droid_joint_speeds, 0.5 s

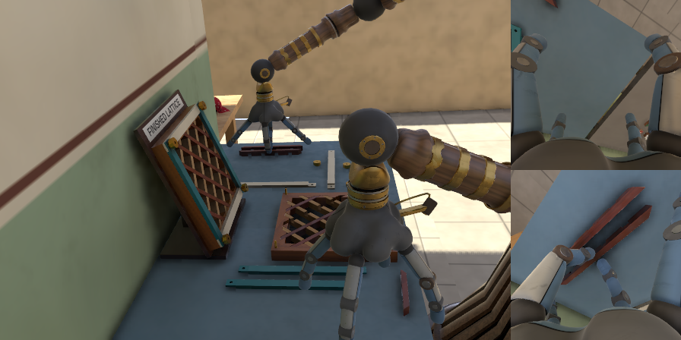R joints 46 70 -108 59 81 -65 -71, 763 -429 33, 0 0 -100, 0 100 0, 12, tips 0 -16 179, 144 0 159, 0 16 180, -146 0 158. L joints 96 35 -77 112 38 -115 -24, 479 561 170, 0 0 -100, -94 34 0, 195, tips 0 110 179, 110 0 179, 0 -110 179, -110 0 179. Torso joints 510. Base. Camera 527 1216 713, 16 -89 -42, -99 -14 -9

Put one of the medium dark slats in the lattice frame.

[-0.01, -0.03, 0.00, -0.04, -0.01, 0.02, -0.02, 1.00, 0.000, 0.022, -0.012, -0.013, 0.000, 0.009, 0.000, -0.033, -0.020, 0.016, 0.000, 0.012, 0.00, 0.00, 0.00, 0.00, 0.00, 0.00, 0.00, 0.00, 0.000, 0.000, 0.000, 0.000, 0.000, 0.000, 0.000, 0.000, 0.000, 0.000, 0.000, 0.000, 0.000, 0.000, 0.000, 0.000]
